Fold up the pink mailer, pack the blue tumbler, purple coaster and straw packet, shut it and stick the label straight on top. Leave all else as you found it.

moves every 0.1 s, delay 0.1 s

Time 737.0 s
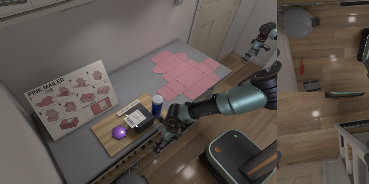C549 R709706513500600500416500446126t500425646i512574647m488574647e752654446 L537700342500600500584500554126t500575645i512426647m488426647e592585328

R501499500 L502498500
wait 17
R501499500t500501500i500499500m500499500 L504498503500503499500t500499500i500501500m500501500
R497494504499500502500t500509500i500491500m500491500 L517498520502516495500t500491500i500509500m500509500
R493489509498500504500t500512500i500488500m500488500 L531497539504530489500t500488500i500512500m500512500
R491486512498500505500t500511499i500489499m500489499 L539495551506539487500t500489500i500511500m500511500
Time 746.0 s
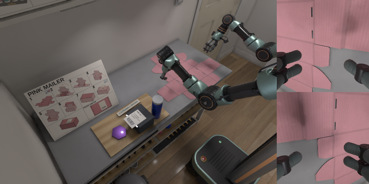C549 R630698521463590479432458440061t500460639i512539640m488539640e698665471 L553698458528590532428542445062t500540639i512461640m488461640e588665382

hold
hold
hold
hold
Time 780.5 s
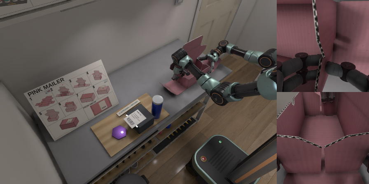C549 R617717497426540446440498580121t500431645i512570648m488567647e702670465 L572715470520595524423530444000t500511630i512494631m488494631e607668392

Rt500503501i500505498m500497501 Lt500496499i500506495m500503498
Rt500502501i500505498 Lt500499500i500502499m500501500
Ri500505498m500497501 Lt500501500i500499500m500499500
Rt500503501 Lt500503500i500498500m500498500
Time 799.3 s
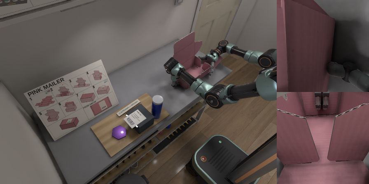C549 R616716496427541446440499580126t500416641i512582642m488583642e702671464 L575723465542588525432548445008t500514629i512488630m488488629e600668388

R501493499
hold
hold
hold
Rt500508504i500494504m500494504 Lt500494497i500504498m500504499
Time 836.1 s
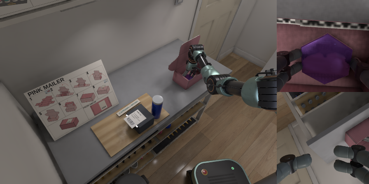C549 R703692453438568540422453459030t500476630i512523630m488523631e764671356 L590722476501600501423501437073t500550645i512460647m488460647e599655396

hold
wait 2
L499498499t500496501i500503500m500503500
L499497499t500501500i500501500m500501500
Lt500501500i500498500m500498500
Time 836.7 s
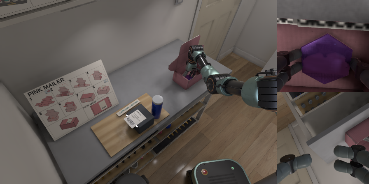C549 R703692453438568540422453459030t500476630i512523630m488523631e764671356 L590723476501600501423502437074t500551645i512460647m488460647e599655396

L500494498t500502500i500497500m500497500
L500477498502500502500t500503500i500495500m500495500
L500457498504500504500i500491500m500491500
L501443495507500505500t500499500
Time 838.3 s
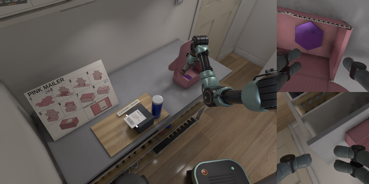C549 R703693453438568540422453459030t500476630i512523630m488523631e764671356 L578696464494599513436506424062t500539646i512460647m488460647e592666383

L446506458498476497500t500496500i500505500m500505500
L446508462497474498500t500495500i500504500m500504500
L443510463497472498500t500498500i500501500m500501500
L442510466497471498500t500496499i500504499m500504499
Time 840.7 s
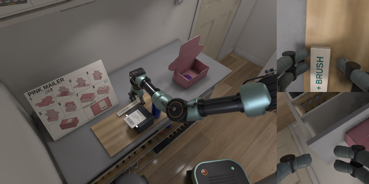C549 R703692453438568541422453459030t500476630i512523630m488523631e764671356 L499721420498600502566503425043t500530645i512470646m488470646e545651354

Lt500501501
Lt500497501i500504500m500504500
hold
L501503499t500496500i500504500m500504500
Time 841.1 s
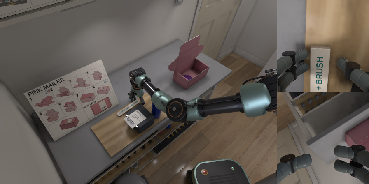C549 R703692453438568540422453459030t500476630i512523630m488523631e763671356 L499721420498600502566502425041t500530645i512472646m488472646e545651354

Lt500495500i500504500m500504500
L500503500t500495500i500504500m500504500
Li500504500m500504500
Lt500495500i500504500m500504500
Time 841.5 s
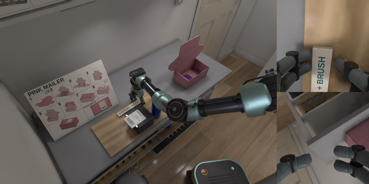C549 R703692453438568541422453459030t500476630i512523630m488523631e763671356 L500721420498600502566502425036t500529646i512476646m488476646e545651354

Lt500495500i500504501m500504501
Lt500494500i500504501m500504501
Li500505500m500505500
Lt500494500i500506500m500506500
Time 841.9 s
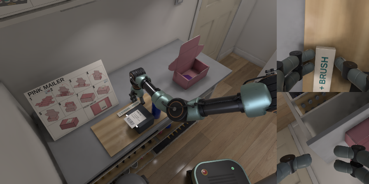C549 R703692453438568541422453459030t500476630i512523630m488523631e763671356 L500721420498600501566502425029t500527646i512481647m488480647e545651354

Lt500499499i500506499m500501499
Lt500496499i500502499m500503499
Lt500491497i500504498m500505498
Lt500486496i500506497m500508497
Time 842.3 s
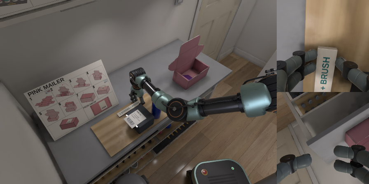C549 R703692453438568541422453459030t500476630i512523630m488523631e763671356 L499721420498600501566502425027t500527646i512484647m488483647e545651355

hold
L500502500i500507498
L500498500
L500493500
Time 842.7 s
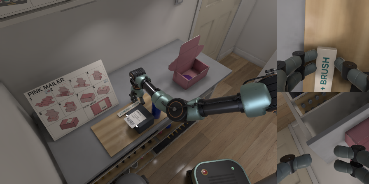C549 R703692453438568541422453459030t500476630i512523630m488523631e763671356 L499721420498600502566502425025t500526645i512484646m488483646e545651354

L500484499m500508497
L501478498
L501483498
L501492499
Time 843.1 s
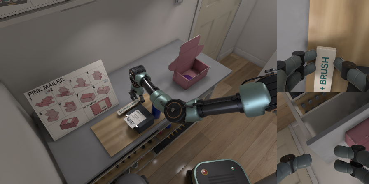C549 R703692453439568540422453459030t500476630i512523630m488523631e764671356 L499715420498600502566503425025t500525645i512483647m488482646e542649351

hold
hold
hold
L501498499
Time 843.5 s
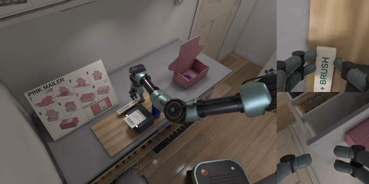C549 R703692453439568540422453459030t500476630i512523630m488523631e764671356 L499715420498600502566503425025t500525645i512483647m488482646e542649352

hold
L501497499
hold
hold
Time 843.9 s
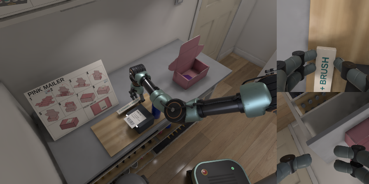C549 R703692453439568540422453459030t500476630i512523630m488523631e764671356 L499714420498600502566503425025t500525645i512483647m488482646e542649351

hold
L520496501498517500500
L538493502496533500500
L547491502495541500500t500489497i500509497
L547490501496541500500
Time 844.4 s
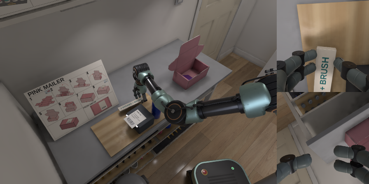C549 R703692453439568540422453459030t500476630i512523630m488523631e764671356 L506713421498600500548501412025t500525645i512483647m488482646e543650350

L547490501497542500500
L545490499497541501500
L545490499498541501500
L545490499498541500500
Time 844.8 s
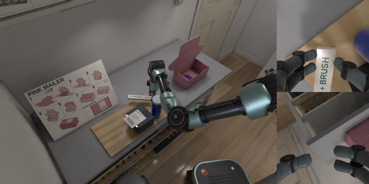C549 R703692453439568540422453459030t500476630i512523630m488523631e764671356 L528709421495600497483496402025t500525645i512483647m488483646e548657345

L545490499499541500500
L544490500500541500500
L544490503501541499500
L543489506501541499500
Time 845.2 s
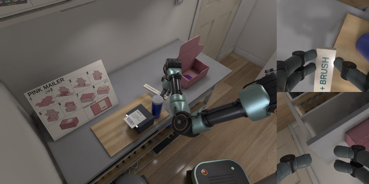C549 R703692453439568540422453459030t500476630i512523630m488523631e764671356 L544706421493600499436495423025t500525645i512483647m488483646e552661344

L542488510502541499500
L540488515504541500500
L538487524505541500500
L536487532506541500500
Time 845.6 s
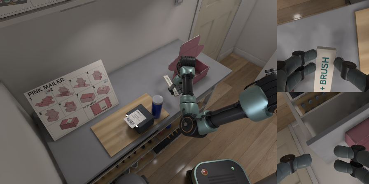C549 R703692453439568540422453459030t500476630i512523630m488523631e763671356 L561701426495600506404497471025t500525645i512483647m488483646e563669347

L532487541506540501500
L528488547506538503500
L525488551504536504500
L522490551503535506500
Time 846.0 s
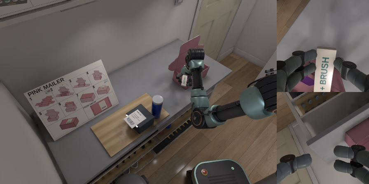C549 R703692453439568541422453459030t500476630i512523630m488523631e763671356 L574696442500599515404496527025t500525645i512483647m488483646e579673362

L519493550499536508500
L516499545496537510500
L509510532492531508500
L502523518490522504500
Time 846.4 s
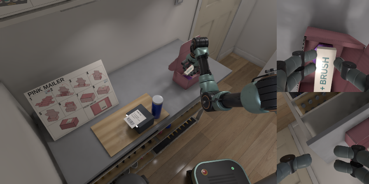C549 R703693453439568540422453459030t500476630i512523630m488523631e764671356 L583695465497599513434489575025t500525645i512483647m488483646e595665385

L497533510490513500500
L495537506493505497500
L496535503496500496500
L497529501498499497500
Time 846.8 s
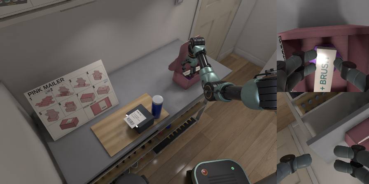C549 R703692453438568540422453459030t500476630i512523630m488523631e764671356 L583707469498600501447499585025t500525645i512483647m488483646e595660390

L499524499
L499518499499500499500
L500512499
L500507500
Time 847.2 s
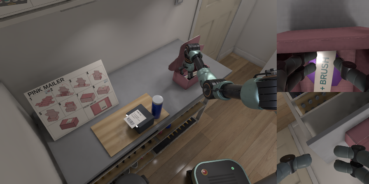C549 R703692453438568540422453459030t500476630i512523630m488523631e764671356 L582718469501600497447503585025t500525645i512483647m488483646e594659392

L500503499
hold
hold
hold
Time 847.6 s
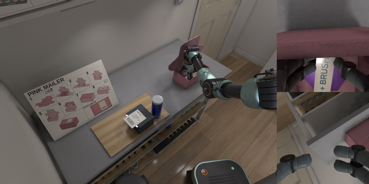C549 R703692453438568540422453459030t500476630i512523630m488523631e764671356 L582720469502600497447503585025t500525645i512483647m488483646e594658392

hold
hold
L499499498
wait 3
Lt500495499i500505498m500504499
L500497499t500499500i500501500m500501500
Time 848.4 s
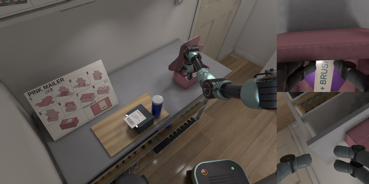C549 R703692453438568540422453459030t500476630i512523630m488523631e764671356 L582720469502600497447503585025t500525645i512483647m488483646e594658392

Lt500501500i500498500m500498500
L500494499t500502500i500497500m500497500
L500476498502500502500t500503500i500496500m500496500
L501454497504500503500
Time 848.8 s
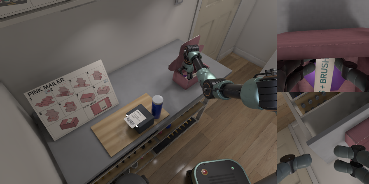C549 R703692453438568540422453459030t500476630i512523630m488523631e764671356 L582718469501600498447503585030t500527646i512481647m488480647e594659391

L504444493507500505500i500496500m500496500
L505446490508500507500t500499500i500495500m500496500
L504467491506500505500t500498500
L501487496502500502500i500497500
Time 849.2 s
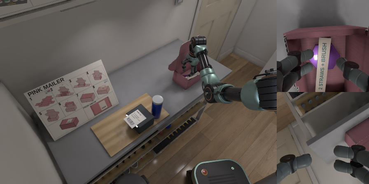C549 R703692453438568540422453459030t500476630i512523630m488523631e764671356 L583699467495600507447491584035t500529646i512477647m488476647e596663388

hold
hold
hold
hold
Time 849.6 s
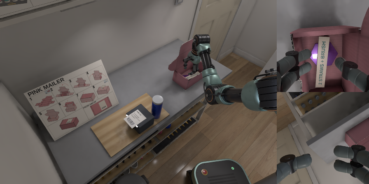C549 R703693454438568540422453459030t500476630i512523630m488523631e764671356 L583696467493599508447489584036t500527646i512474647m488474647e597663387

L494496482507489501500t500508500i500492500m500492500
L487494466515478502500t500516500i500483500m500483500
L482493456519472502500t500518500i500481500m500481500
L479495451523469503500
